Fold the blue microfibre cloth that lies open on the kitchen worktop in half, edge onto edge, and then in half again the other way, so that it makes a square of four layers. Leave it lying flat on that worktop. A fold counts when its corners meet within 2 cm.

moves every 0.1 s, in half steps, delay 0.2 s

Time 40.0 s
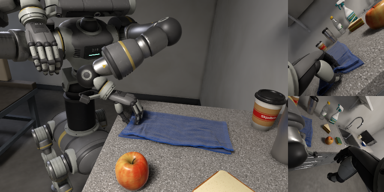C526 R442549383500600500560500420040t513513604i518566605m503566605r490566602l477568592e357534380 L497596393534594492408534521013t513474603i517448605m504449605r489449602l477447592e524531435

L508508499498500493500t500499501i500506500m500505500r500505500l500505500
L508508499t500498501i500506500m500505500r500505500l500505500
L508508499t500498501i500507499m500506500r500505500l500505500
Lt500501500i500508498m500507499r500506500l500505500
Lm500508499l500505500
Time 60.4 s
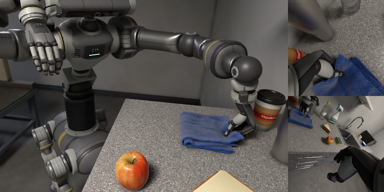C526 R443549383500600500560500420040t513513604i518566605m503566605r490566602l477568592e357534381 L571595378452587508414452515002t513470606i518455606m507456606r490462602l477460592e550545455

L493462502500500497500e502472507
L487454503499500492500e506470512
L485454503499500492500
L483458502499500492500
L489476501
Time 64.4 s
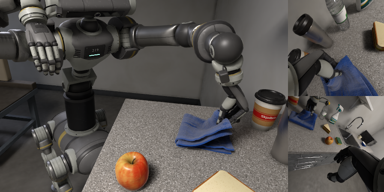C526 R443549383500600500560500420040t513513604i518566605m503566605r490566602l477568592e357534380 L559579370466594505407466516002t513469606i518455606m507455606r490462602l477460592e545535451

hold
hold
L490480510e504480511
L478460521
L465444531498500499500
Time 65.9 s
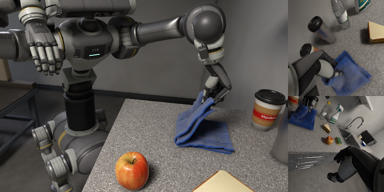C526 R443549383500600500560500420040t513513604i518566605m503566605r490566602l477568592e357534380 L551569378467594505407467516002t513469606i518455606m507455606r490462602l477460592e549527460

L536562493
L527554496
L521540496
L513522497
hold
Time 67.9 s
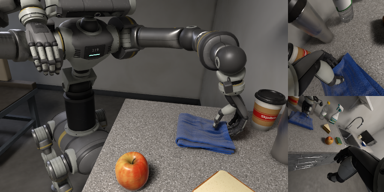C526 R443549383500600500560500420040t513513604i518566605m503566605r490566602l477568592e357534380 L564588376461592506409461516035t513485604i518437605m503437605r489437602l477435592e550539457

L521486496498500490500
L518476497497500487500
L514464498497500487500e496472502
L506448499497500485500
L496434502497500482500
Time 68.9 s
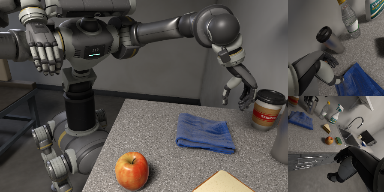C526 R443549383500600500560500420040t513513604i518566605m503566605r490566602l477568592e357534380 L565565376485599502403485517034t513484604i518437605m503437605r489437602l477435591e548527458

L454476506500500490500
L475490503499500494500
hold
hold
L500500500
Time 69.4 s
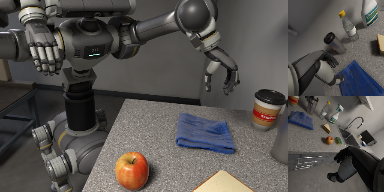C526 R443549383500600500560500420040t513513604i518566605m503566605r490566602l477568592e357534380 L554557378495600500402495517034t513484604i518437605m503437605r489437602l477435591e546519460

L503502503
L521510512500500497500
L544522522499500489500
L560540530497500482500
L566558533496500476500e531520538
L554576528495500471500e526524529
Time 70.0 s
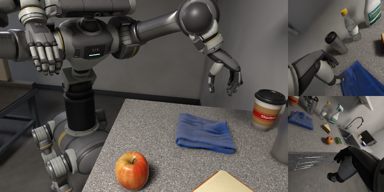C526 R443549383500600500560500420040t513513604i518566605m503566605r490566602l477568592e357534380 L559560380499600500401499517034t513484604i518437605m503437605r489437602l477435591e549520463

L538586520495498468500e518530512
L520580511496498476500e510532500
L506566505499500489500e507528495
L501548506
L501540508501500498500
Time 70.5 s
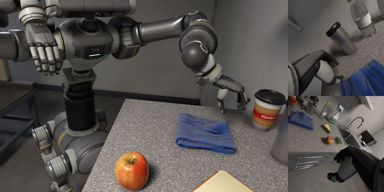C526 R443549383500600500560500420040t513513604i518566605m503566605r490566602l477568592e357534380 L572580386523597496404523516034t513484604i518437605m503437605r489437602l477435591e555528469

L506528512
L505520519
L505510522
L505504522
L505496517
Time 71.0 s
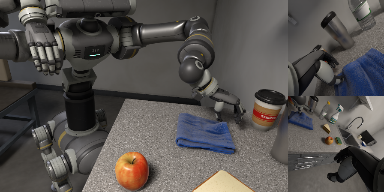C526 R443549383500600500560500420040t513513604i518566605m503566605r490566602l477568592e357534380 L573589389525597496405526516034t513484604i518437605m503437605r489437602l477435591e557532470

L502488510
L499470504
L496450499e494472508
L486428492499500504500e489460501
L471416482501500508500e483458492
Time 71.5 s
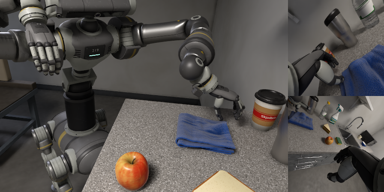C526 R443549383500600500560500420040t513513604i518566605m503566605r490566602l477568592e357534380 L574587393525597496405525516034t513484604i518437605m503437605r489437602l477435591e558531474

L455420469503500513500e476464476
L446428462503500515500e471468466
L448442463503500515500e470476463
L459460467503500515500e475484467
L479480481
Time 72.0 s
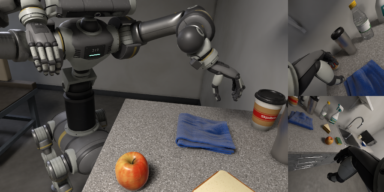C526 R443549383500600500560500420040t513513604i518566605m503566605r490566602l477568592e357534380 L564566387517599497403517516034t513484604i518437605m503437605r489437602l477435591e553521470

hold
L500498500
hold
L500502500500502500500
L505506507500510500500
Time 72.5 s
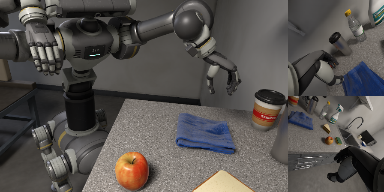C526 R443549383500600500560500420040t513513604i518566605m503566605r490566602l477568592e357534380 L559561383510600498402510516034t513484604i518437605m503437605r489437602l477435591e549519466

L510508513500520500500
L513512518500528500500
L515516520502534501500
L515520520502538501500
L513520518500538500500
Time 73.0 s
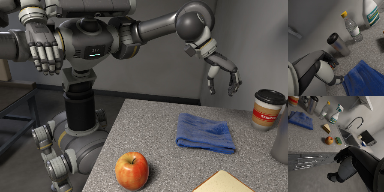C526 R443549383500600500560500420040t513513604i518566605m503566605r490566602l477568592e357534380 L560562385510599497405510529034t513484604i518437605m503437605r489437602l477435591e553520471

L513520516500538500500e521512550
L510522513502538501500
L508522512502538501500
L508524512500538503500
L508522509500536503500
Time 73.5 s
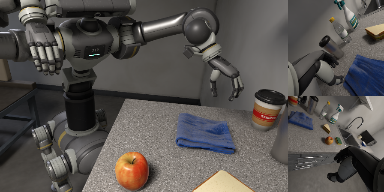C526 R443549383500600500560500420040t513513604i518566605m503566605r490566602l477568592e357534380 L564568390508600495422509561034t513484604i518437605m503437605r489437602l477435591e560524485

L507522508500536500500
L505522507500538500500
L505524507502538501500
L505524504502538501500e505514519
L503524503500538500500
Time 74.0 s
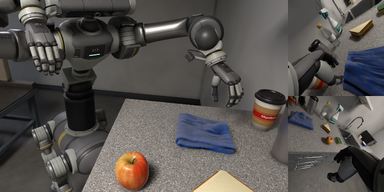C526 R443549383500600500560500420040t513513604i518566605m503566605r490566602l477568592e357534380 L565574392505600494448508585034t513484604i518437605m503437605r489437602l477435591e564531494

L500522503500538500500
L503524503502536501500
L503524500502538501500
L502522501500538500500
L502522501500534500500
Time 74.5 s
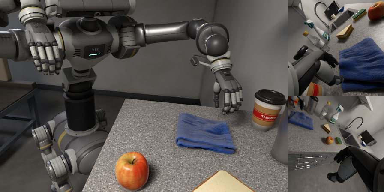C526 R443549383500600500560500420040t513513604i518566605m503566605r490566602l477568592e357534381 L566581393502600493481507598034t513484604i518437605m503437605r489437602l477435591e565536497

L500524500500526500500
L500534500500516500500
L500538500e503510497
L500532500
L500522500
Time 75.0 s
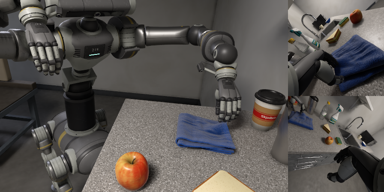C526 R443549383500600500560500420040t513513604i518566605m503566605r490566602l477568592e357534381 L566588393500600493508507599034t513484604i518437605m503437605r489437602l477435591e566543497

L499512502
hold
L500502500
Lm500500501
hold
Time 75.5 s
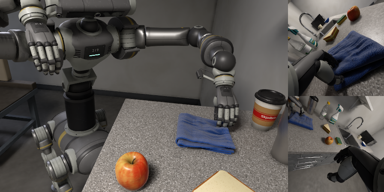C526 R443549383500600500560500420040t513513604i518566605m503566605r490566602l477568592e357534380 L566593393500600493508507599034t513484604i518437605m503437605r489437602l477435591e566544497

Lt500499500i500502500m500501500r500502500l500503500
Lt500495500i500505500m500505500r500505500l500506500
L502500501i500505500m500505500r500505500
L500500503t500496500i500505500m500505500r500505500l500505500
L500500503t500496500i500505500m500506500r500505500l500505500
L500500503i500506500m500506500r500505500l500505500
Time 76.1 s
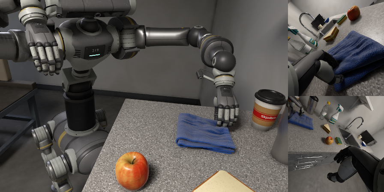C526 R443549383500600500560500420040t513513604i518566605m503566605r490566602l477568592e357534380 L566593393500600493508507599027t513480604i518441605m503441605r489441602l477440591e566544497

Lt500496500i500506500m500506500r500505500l500505500
L500500503t499496500i500506500m500506500r500505500l500505500
Lt499496500i500506500m500506500r500505500l500505500
L500502503t500496500i500507499m500506499r500505500l500505500
Lt500495500i500507499m500506499r500505500l500505500
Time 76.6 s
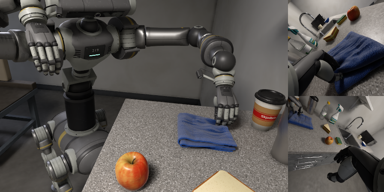C526 R443549383500600500560500420040t513513604i518566605m503566605r490566602l477568592e357534380 L566593394500600493508507599014t513475604i518449606m503449606r489449602l477448592e566544497

Lt500495500i500506500m500506500r500505500l500505500
L500498500t500494500i500505499m500505500r500505500l500505500
L500490503t500493499i500506498m501506499r500505500l500505500
L502482504t500495499i500503499m501503499r500505500l500505500
L502480510t502482494i499510497m501506497
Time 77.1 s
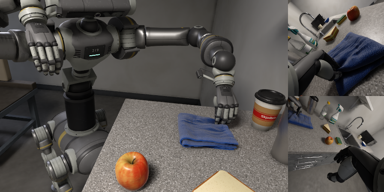C526 R443549383500600500560500420040t513513604i518566605m503566605r490566602l477568592e357534380 L566593394500600493508507599004t512472605i518456606m503456606r489457602l477455592e566544498

L504480514t503470486i498516493m501509495
L505486517t505463480i497520490m501511493
L503494515
L502500510i498520490m501511494
hold
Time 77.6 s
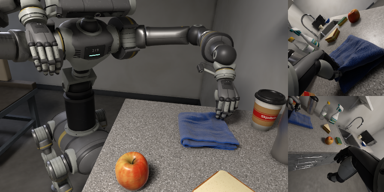C526 R443549383500600500560500420040t513513604i518566605m503566605r490566602l477568592e357534380 L567588397500600493508507599001t513470605i518457606m503457606r489461602l477460592e566543501

L500500500
hold
L500500500
L503504503t503476488i499512494m501503497r499495501l498495501
L505510504t501496497i500495500m501490500r499487501l497486501
L503510505t500511500i499485500m501483500r500481500l499477500
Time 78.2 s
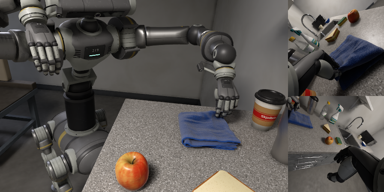C526 R443549383500600500560500420040t513513604i518566605m503566605r490566602l477568592e357534380 L567588398500600493508507599000t513469605i518456606m503458605r489461602l477460592e566543502

L503506505t499515501i499485500m501487500r500484499l501483500
Lt499515501i498487499m500489500r501490499l502492499
L500500503t500506500i499495499m500495500l502497499
L500498503m500498500r501498500
L502494504
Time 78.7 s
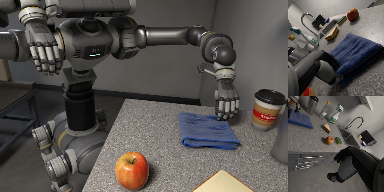C526 R443549383500600500560500420040t513513604i518566605m503566605r490566602l477568592e357534380 L568590400500600493508507599030t512482605i518439605m504440605r489440602l476439592e566544503

L502486504
L499476504
L494456498
L489440491500498500500e496470489
L482430478502488501500e492458481
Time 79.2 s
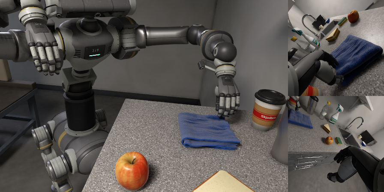C526 R443549383500600500560500420040t513513604i518566605m503566605r490566602l477568592e357534380 L568586401500600493508507599031t513483604i518439605m504439605r490439602l477437592e566543504

L474430469500478500500
L472446465500472500500
L476466466500470500500
L486484476500480500500
hold
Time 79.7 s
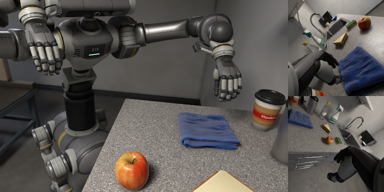C526 R443549383500600500560500420040t513513604i518566605m503566605r490566602l477568592e357534381 L563569394501600493491507599031t513483604i518439605m504439605r490439602l477437592e564533499

hold
L502500501
L500500497501500498500
L499500482502494494500
L500500464504488488500
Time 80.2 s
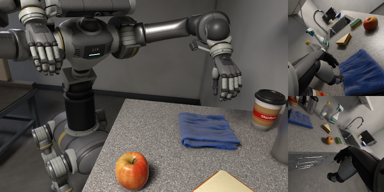C526 R443549383500600500560500420040t513513604i518566605m503566605r490566602l477568592e357534381 L561568392501600494485507599031t513483604i518439605m504439605r490439602l477437592e564531496

L500500449507484482500
L500500439508480478500e472468423
L500502439509478476500
L501504442509478476500
L500508446509476476500
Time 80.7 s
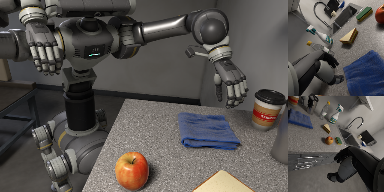C526 R443549383500600500560500420040t513513604i518566605m503566605r490566602l477568592e357534381 L562568380516599500472504596031t513483604i518439605m504439605r490439602l477437592e560526483

L500510449509476476500
L501510454509478476500
L500512459509478476500
L500514462509478476500
L499516463509478476500
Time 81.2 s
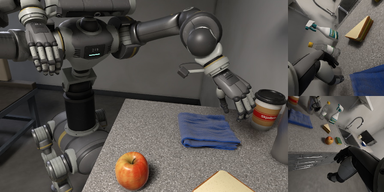C526 R443549383500600500560500420040t513513604i518566605m503566605r490566602l477568592e357534381 L563570366536592515453504588031t513483604i518439605m504439605r490439602l477437592e548523461

L499518469509478476500
L500520474509478476500
L499522479510478475500
L498522480507478475500
L500522484508480478500
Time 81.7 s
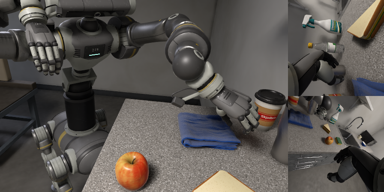C526 R443549383500600500560500420040t513513604i518566605m503566605r490566602l477568592e357534381 L564574358550581532437509577031t513483604i518439605m504439605r490439602l477437592e533528443

L500520490507484482500e453552462
L499520494506488487500e469548475
L500520497503492493500e478534485
L500512497501496496500e488518493
L500502500e496504499
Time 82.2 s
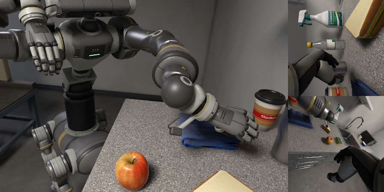C526 R443549383500600500560500420040t513513604i518566605m503566605r490566602l477568592e357534380 L563580356557569545427516567031t513483604i518439605m504439605r490439602l477437592e519541431

Le500500503
hold
L500500500t500502500i500498500m500498500r500498500l500498500
L498484509495502506500t500505500i500495500m500495500r500494500l500495500
L492466519489504514500t500508500i500492500m500491500r500491500l500494500e560462538
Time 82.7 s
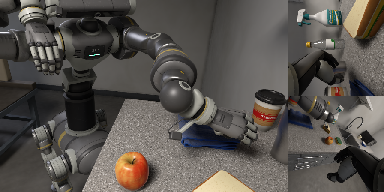C526 R443549383500600500560500420040t513513604i518566605m503566605r490566602l477568592e357534380 L563581355557568545427517566031t513483604i518439605m504439605r490439602l477437592e518543430

L490448535482506522500t500510500i500490500m500490500r500490500l500490500
L482440547480506528500t500511500i500489500m500489500r500489500
L478436562480506528500t500511500i500489500m500489500r500489500l500493498
L474440574480506528500t500508500l500493497
L472444583479506526500t500505500e567452595
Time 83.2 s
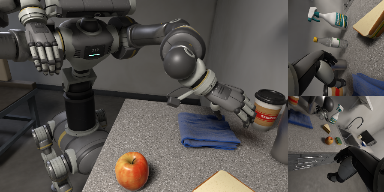C526 R443549383500600500560500420040t513513604i518566605m503566605r490566602l477568592e357534380 L560569364546583533427514567058t513495605i518425605m504425605r490425602l477424592e534532442

L471448584482504526500l499495498e556458596
L468452587483504525500e550472594
L468460587484504523500e544486592
L473466581488504518500e536494583
L476470571490504515500e526496570
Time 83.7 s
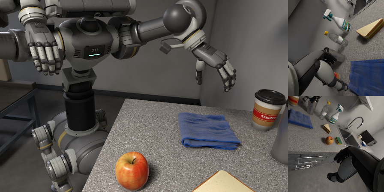C526 R443549383500600500560500420040t513513604i518566605m503566605r490566602l477568592e357534380 L551555386526596514428510569070t512502605i518420605m504420605r490419602l477420590e552521467

L482482555493502512500
L487486538495502509500
L492492522498500506500
hold
hold
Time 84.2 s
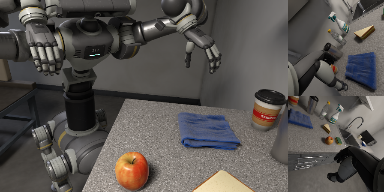C526 R443549383500600500560500420040t513513604i518566605m503566605r490566602l477568592e357534380 L546550400516599505429508570070t512502605i518420605m504420605r490419602l477419590e558521485

hold
hold
hold
hold
hold
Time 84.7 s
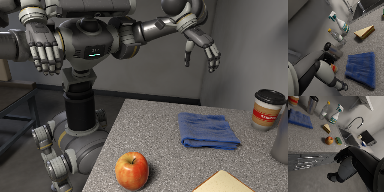C526 R443549383500600500560500420040t513513604i518566605m503566605r490566602l477568592e357534380 L546549401515599505429507570070t512502605i518420605m504420605r490419602l477419590e559521486

hold
hold
hold
hold
hold
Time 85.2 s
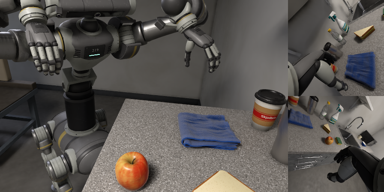C526 R443549383500600500560500420040t513513604i518566605m503566605r490566602l477568592e357534380 L546549401515599505429507570070t512502605i518420605m504420605r490419602l477419590e559521486

done
